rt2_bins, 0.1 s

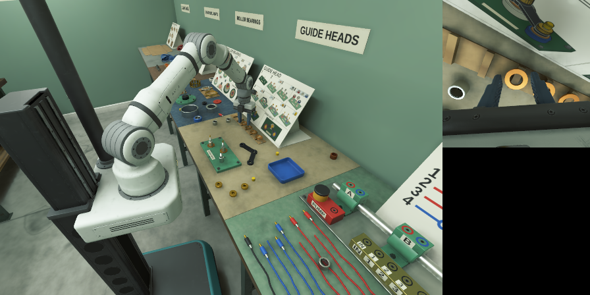R 557 436 24, 0 0 -100, 65 -76 1, 45. Base. Camera 222 -574 637, 15 79 -59, 97 -23 -6

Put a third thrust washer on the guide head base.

0 128 129 129 128 128 128 198 128 128 128
